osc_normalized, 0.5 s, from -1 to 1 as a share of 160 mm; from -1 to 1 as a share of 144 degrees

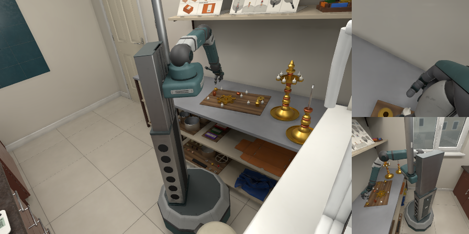R 224 663 97, -24 19 -95, 62 78 0, 22, tips 15 21 124, 15 73 125, 6 43 74. Base. Camera 244 -1036 865, -21 82 -53, 98 15 -15

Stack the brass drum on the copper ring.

[-0.098, 0.071, -0.339, 0.001, -0.001, 0.011, 0.54, 0.000, 0.000, 0.000, 0.000, 0.000, 0.000, 0.000, 0.000, 0.000, 0.000, 0.000, 0.000]
